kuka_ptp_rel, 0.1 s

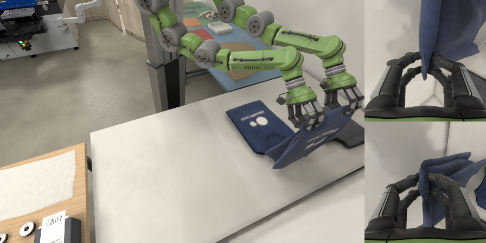R joints -19 32 32 42 125 78 22, 800 -83 334, 73 -27 -62, -57 26 -78, 3, tips 19 -12 145, 18 7 143, -18 11 144, -18 -9 145. L joints -2 50 21 25 38 -57 -11, 872 95 335, 71 -32 -62, -59 21 -78, 5, tips 18 11 145, 18 -10 144, -18 -11 145, -18 8 143. Torso joints 840. Base. Camera 744 -664 817, -46 43 -78, 69 72 -1

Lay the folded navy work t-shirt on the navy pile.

R: PTP_REL {A1 -0.33, A2 -1.05, A3 0.72, A4 0.61, A5 -0.21, A6 1.01, A7 -0.43}
R: GRIP(0.5)
L: PTP_REL {A1 0.17, A2 -2.29, A3 1.93, A4 1.20, A5 0.16, A6 -1.36, A7 0.73}
L: GRIP(0.0)
